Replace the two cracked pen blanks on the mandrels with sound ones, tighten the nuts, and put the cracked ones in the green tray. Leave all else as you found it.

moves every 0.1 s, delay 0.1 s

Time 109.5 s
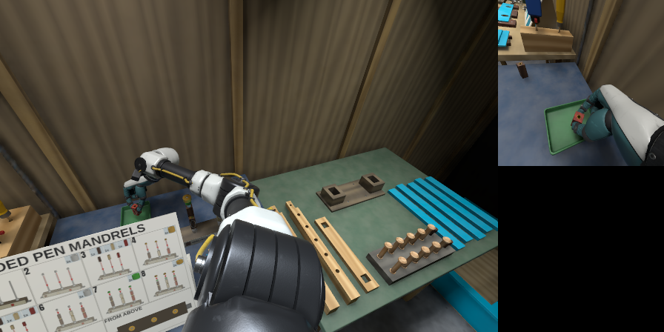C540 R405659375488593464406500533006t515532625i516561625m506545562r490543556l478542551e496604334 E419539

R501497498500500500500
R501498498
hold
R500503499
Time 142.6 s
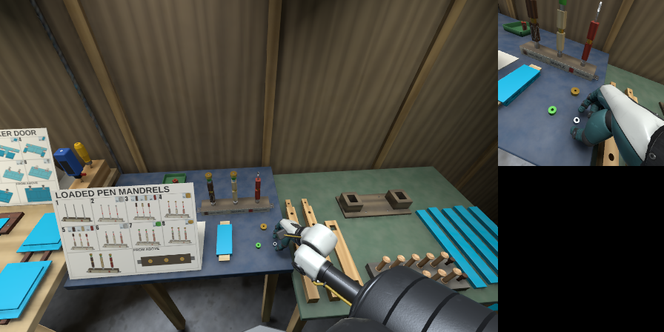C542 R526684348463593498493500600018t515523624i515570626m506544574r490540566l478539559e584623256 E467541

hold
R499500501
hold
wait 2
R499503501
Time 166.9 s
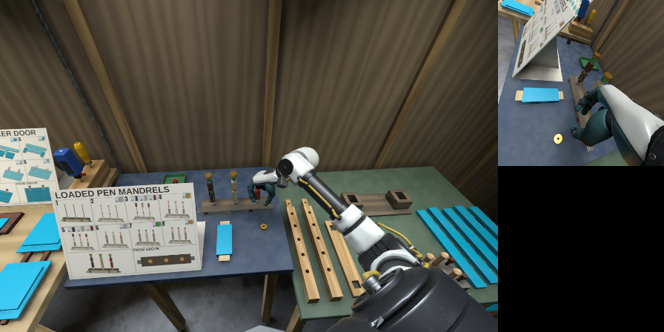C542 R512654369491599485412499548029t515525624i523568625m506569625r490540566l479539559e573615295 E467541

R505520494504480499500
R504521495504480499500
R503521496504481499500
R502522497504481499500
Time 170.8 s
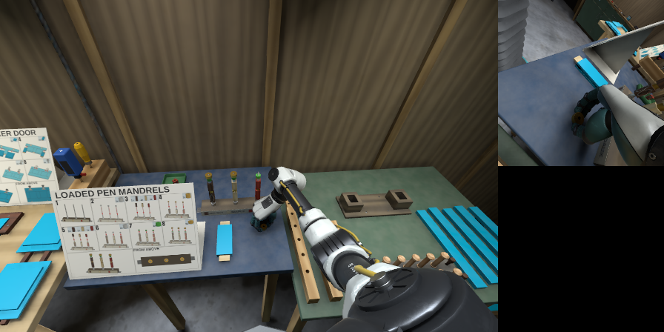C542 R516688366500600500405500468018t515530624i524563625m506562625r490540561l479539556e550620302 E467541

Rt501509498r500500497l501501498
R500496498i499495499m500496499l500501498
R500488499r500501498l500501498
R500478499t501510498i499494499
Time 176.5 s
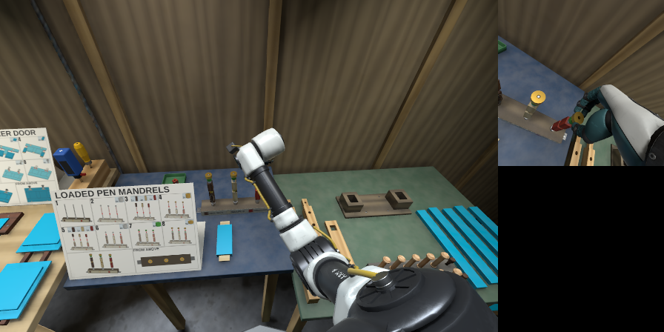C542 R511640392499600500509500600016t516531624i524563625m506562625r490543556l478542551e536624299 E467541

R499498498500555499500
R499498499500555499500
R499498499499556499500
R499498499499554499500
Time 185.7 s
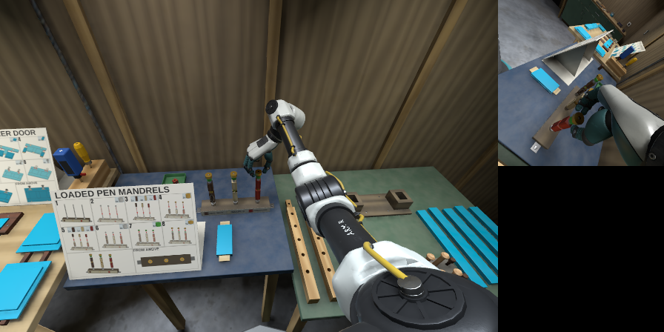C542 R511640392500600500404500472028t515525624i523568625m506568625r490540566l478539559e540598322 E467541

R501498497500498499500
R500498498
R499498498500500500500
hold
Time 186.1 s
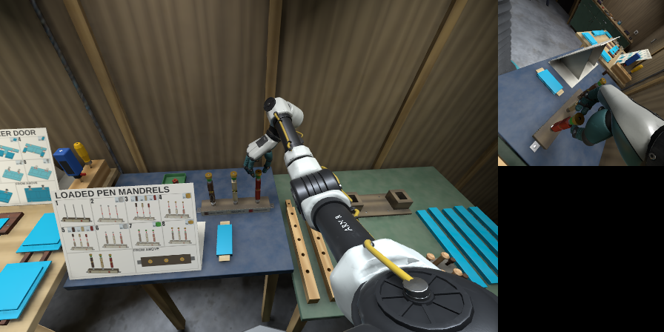C542 R511640392500600500405500467028t515525624i523568625m506568625r490540566l478539559e537595324 E467541

hold
Rt500505500i500495500m500495500
hold
Rt500505500i500495500m500495500
Rt500499500i500495500m500494500
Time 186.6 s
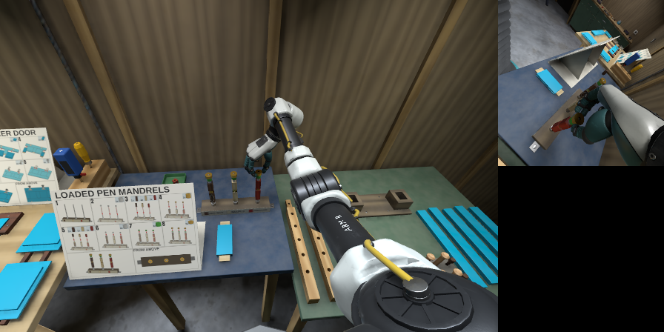C542 R511640392500600500405500468020t515528625i523564625m506564626r490540566l478539559e537595324 E467541

Ri500495500m500499500
Rt500502499i500499499m500498499
Rt501509498i500499499m500497498r500500499
Rt501514497i500497499m500495498r500500497l501500497
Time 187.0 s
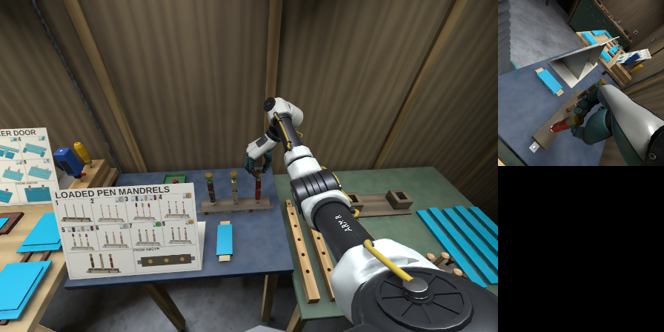C542 R511640392500600500405500468019t515527624i524561625m506562626r490540566l478539559e538595324 E467541

R500498499500508500500t501512497
R500498499500522500500i499496499r500500497
R500498498501533500500m500494498r500500497l500500498
R500498498501540500500i499495498l500500498
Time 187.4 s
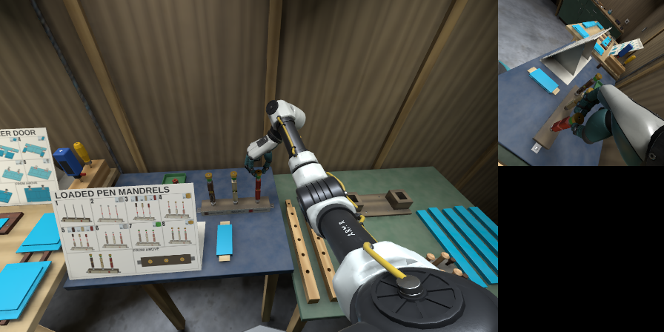C542 R511640392500600500400500492017t516530624i524562625m507563626r490540562l479540556e545602319 E467541

R500498498500547500500t500512497i499494498m499493497r500500497l500501498
R500498498500552500500t501514496m499492496l501501498
R500498498500554500500i499494498r500501497l500501498
R499498498500554501500l500501498
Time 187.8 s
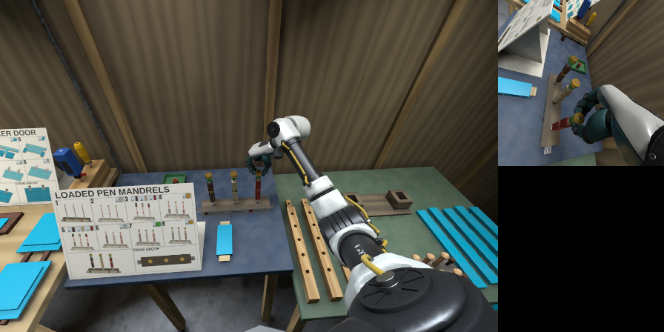C542 R511640392501600500412501548016t515531624i524561625m506563625r490540559l479540554e554611310 E467541

R499498499500556501500r500501498l500501498
R500498499501556500500
R500498499500556499500
R500498499500557499500r500501499
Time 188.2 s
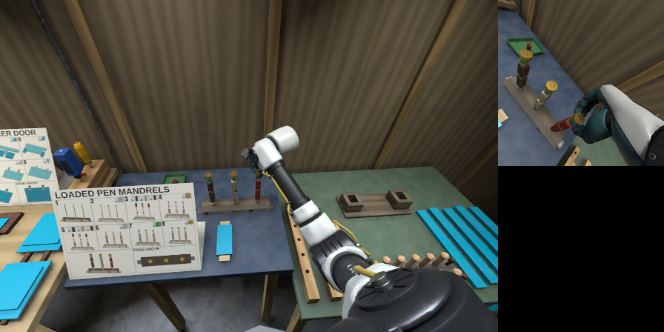C542 R511640392499600500469500595016t515531624i524561625m506563625r490541557l479542552e549621301 E467541

R500498499500557499500
R500498498500557499500
R500498498499557499500m500492497r499501499
R500498498499558499500t501509498i499495499m500494498
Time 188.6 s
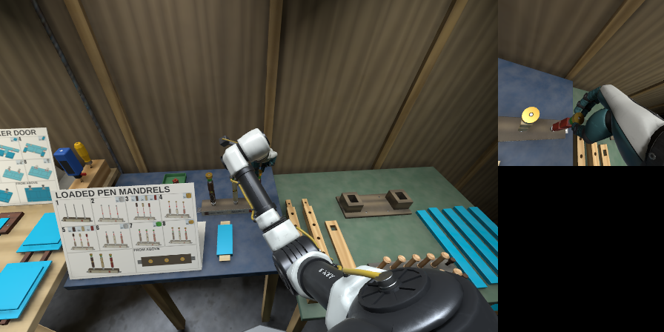C542 R511640392499600500545500590016t515531624i524561625m506563625r490542556l479542551e529623299 E467541

R500498498499557499500
R500498498500556499500
R500498498500553499500t501511497m499493498
R500498498500547500500t501513496i498494498r500501500
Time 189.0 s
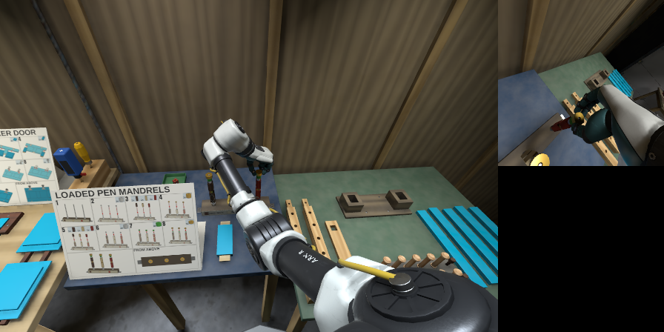C542 R511640392500600500597500524017t516530624i524561625m506562625r490542556l478542551e510608310 E467541

R500497497500530500500t501514496m500492497
hold
Rt500512496m500493497
R500498497500500500500t500514496
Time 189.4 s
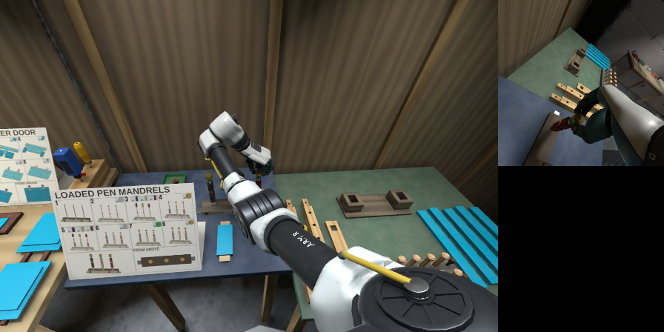C542 R511640392500600500600500498017t516530624i523561625m507562626r490543556l478542551e507601314 E467541

hold
hold
hold
R500498497500493500500t500507498i500497499m500496499
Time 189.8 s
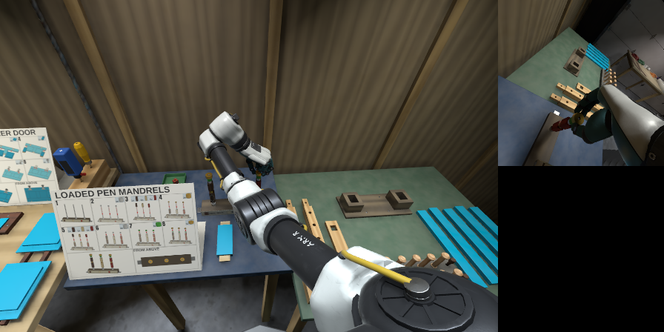C542 R511640392501600500600499497017t516530624i523561625m506562625r490543556l478542551e507600315 E467541

R500498498500485500500t500499500i500499500m500499500
R500498498500470501500t500498500i500502500m500502500
R500499498500457501500t499496500i499504500m500505500
R500499498500448500500t499496500i500504500m500505500
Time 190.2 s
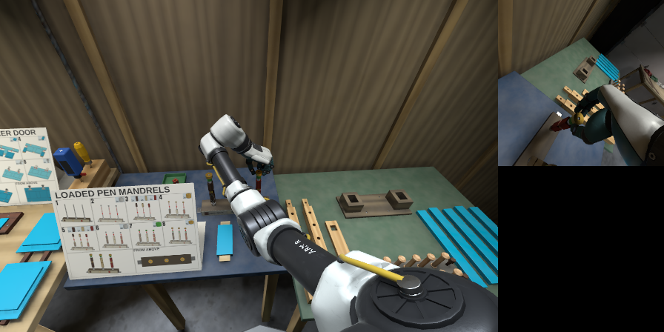C542 R511640392500600500595501532022t516527624i523564626m507564626r490543556l478542551e511610309 E467541

R500498499501446500500t500498500i500503500
R500498499501445500500
R499498499501445500500t499500500i500502500m500501500r500498503l500499501
R500498499501445500500i500501500r500499503l501498505
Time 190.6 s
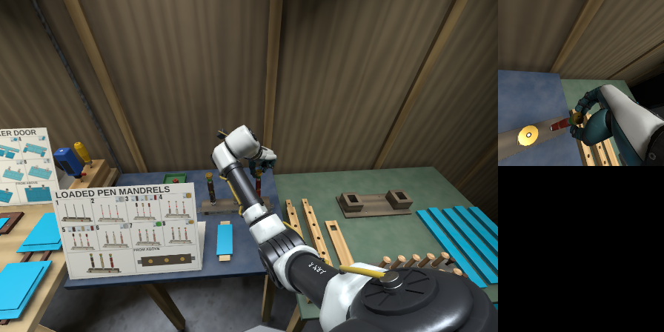C542 R511640392500600500547500588028t516525624i523567626m507568626r490542557l478541552e525622300 E467541

R500498499500446500500r500498506l500499504
R500498498500445500500r500500504l500499503
R499498498500445501500r500500504l500500502
R499498498500445501500r500500502
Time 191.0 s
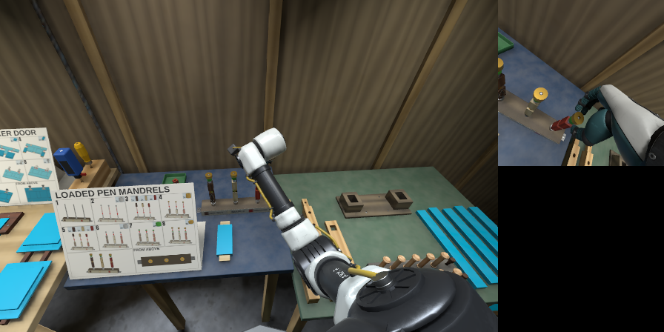C542 R511640392501600500484500599028t515525624i523568626m507568626r490541562l478540556e539624300 E467541

R499498499500445501500r500500502l500500502
R500498499500445501500r500500502
R500497499499445501500l500500502
R500497499499446501500r500499501l501500501
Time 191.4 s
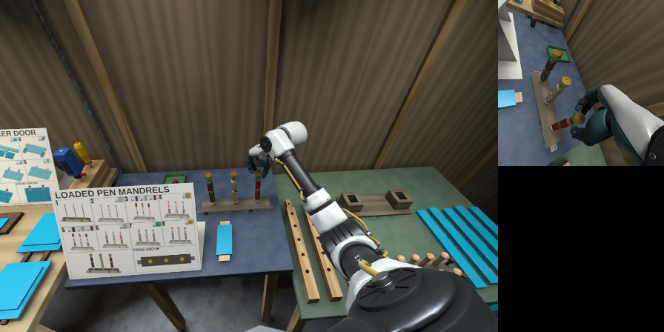C542 R511640392502600500415501553028t515525624i523568626m507568626r490541565l478540558e555613308 E467541

R499497500499446501500r500499501
R499497500500451501500l501499501
R499497499500457501500
R500497498500463500500
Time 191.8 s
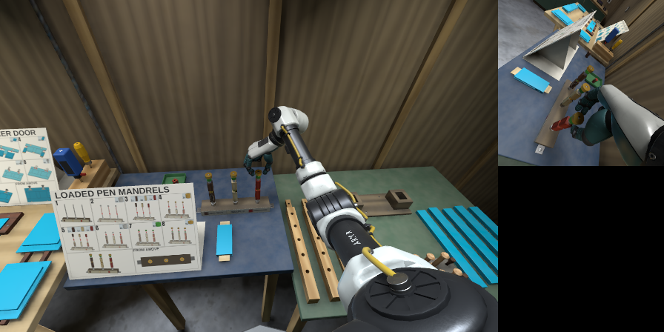C542 R511640392500600500400500495028t515525624i523568626m507568626r490540566l479539560e547604317 E467541

R499497497500476500500
R499497497500490500500
hold
hold
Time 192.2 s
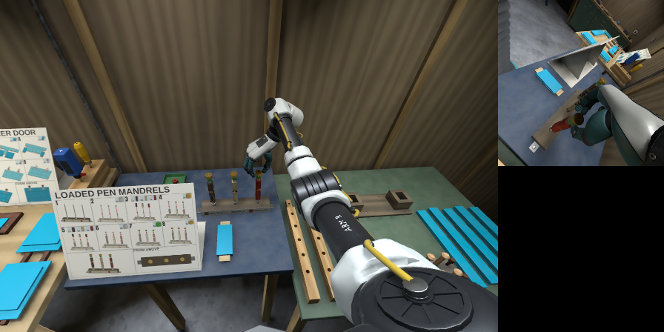C542 R511640392500600500405500468028t515525624i523568626m507568626r490540566l479539560e538595324 E467541

hold
Rt500505500i500494500m500494500
hold
Rt500505500i500494500m500494499
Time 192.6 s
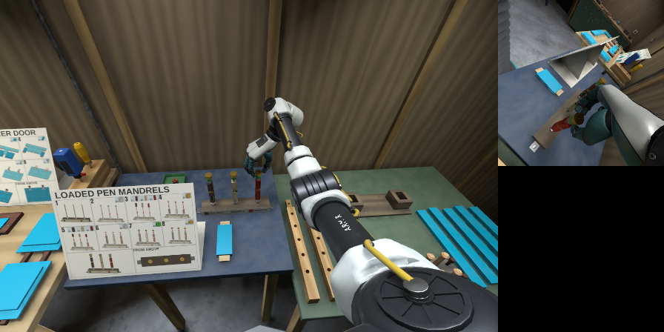C542 R511640392500600500405500468023t515527624i524565626m507565626r490540566l479539560e537595324 E467541

Rt499500500i500496500m500493499
Ri500499500m500496500
Rt500506499i500496499m500498499r500500499l500500499
Rt501513497i499494498m499496498r500500497l500500498
Rl501500497
R500498498500508500500t502511497m500496498r500500497
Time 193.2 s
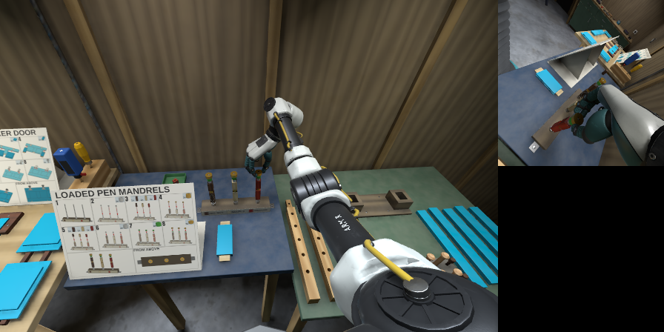C542 R511640392500600500405500468017t515529625i524562626m506561626r490540564l479539558e537595324 E467541

R500498498500521500500i499494498m500495498r500500497l501501497
R501499498500532500500r500500497
R501498497500541500500t502511497i499493498m500495498r500500497l500500498
R500498497500548500500t502512496i499492497m500494497r500500497l500500498
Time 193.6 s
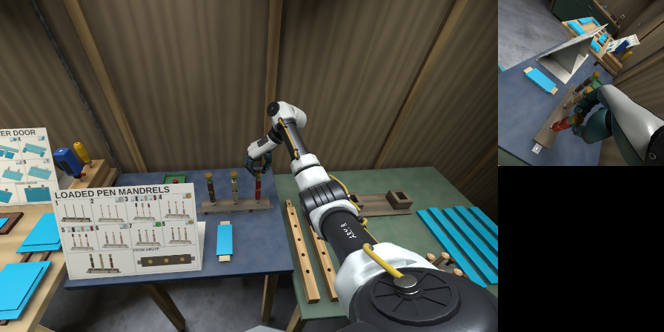C542 R511640392500600500400500491017t515530624i524562626m506561626r490540561l479540555e545602319 E467541

R500499497500552500500t503513496i498491497m500493497l500500498
R500498498501553500500r500501498l500501498
R499498498501554500500r500501498
R499498498500556500500l500501499
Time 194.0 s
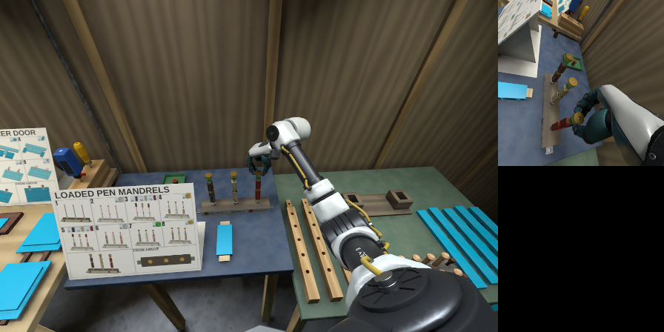C542 R511640392500600500417501556016t514530624i524562626m507562625r490540558l479540553e555613307 E467541

R499498498500557500500
R499498498500558499500r499501499l500501499
R499498498500557499500
R499498498500557499500
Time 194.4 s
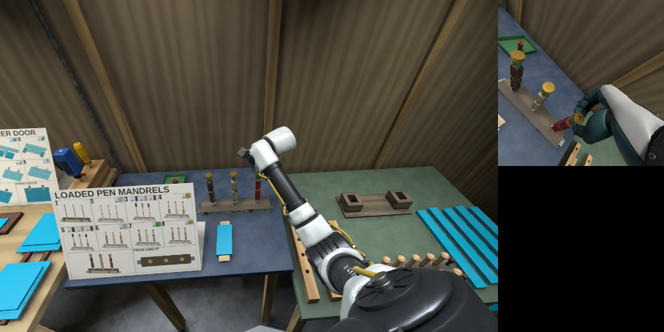C542 R511640392499600500478500598016t514530624i524562626m507562625r490541557l478541552e544623300 E467541

R500498498500557499500t504513496m499493497r500502499
R499498498500558499500
R499498498499557499500
R499498498499557499500
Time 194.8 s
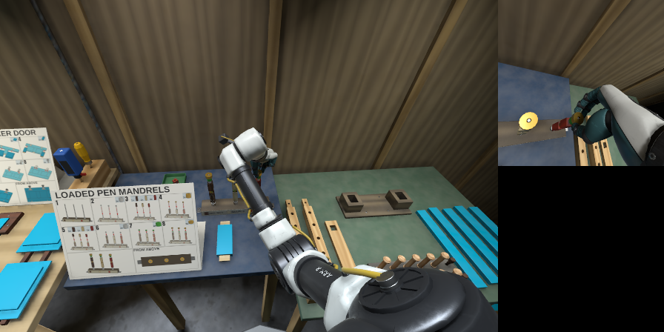C542 R511640392499600500561500579016t515530624i524562626m506561625r490543556l478542551e520620302 E467541

R499498498499556499500
R499497498499554499500
R499497498499548499500
R499497498499531499500
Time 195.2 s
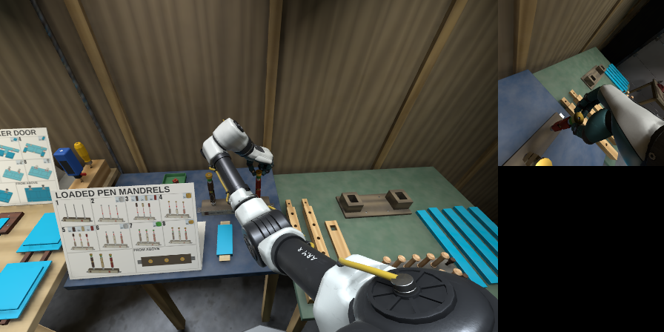C542 R511640392499600500597501525016t515530624i524562626m506560625r490543556l478542551e511609310 E467541

R499497498500513499500
hold
hold
hold
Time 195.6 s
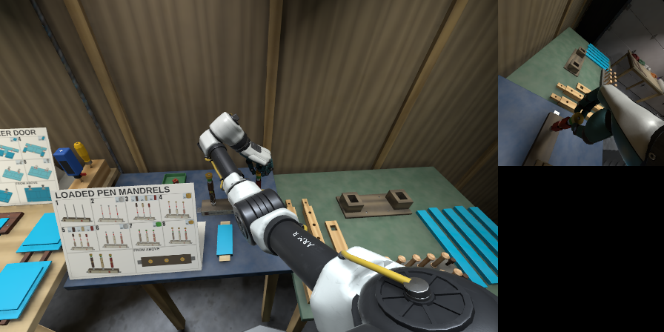C542 R511640392500600500600500498016t516530624i524562626m506560625r490543556l478542551e507601315 E467541

hold
R499497499
hold
Rt501514496m500495498
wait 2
R499497499500494500500t501507499i499495499m500497499
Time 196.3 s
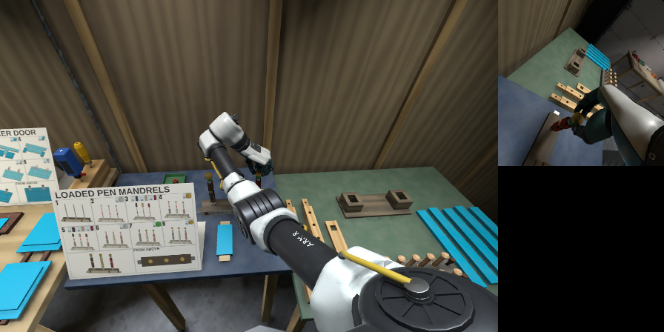C542 R511640392500600500600500498016t515530624i524562626m506561625r490543556l478542551e507601315 E467541

R499497499500486500500t501500500i500499500m500499500
R499498499500471500500t500498500i500502500m500502500
R500498499500457500500t500496500i500504500m500504500
R500499499500448500500t500496499m500504499
